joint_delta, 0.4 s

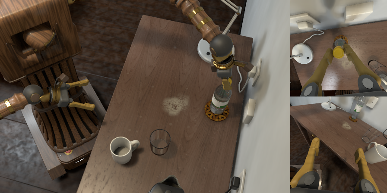R joints 64 33 86 126 -151 -30 37, 344 93 142, 21 87 -44, 97 -23 0, 100. L joints 120 42 31 51 -62 -65 -130, 598 548 235, 18 23 -96, 79 -61 0, 30. Torso joints 378. Camera 1042 -48 1332, -43 24 -87, 49 87 0

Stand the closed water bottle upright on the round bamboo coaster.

R500500500501500500500500 L495498501494502501498471
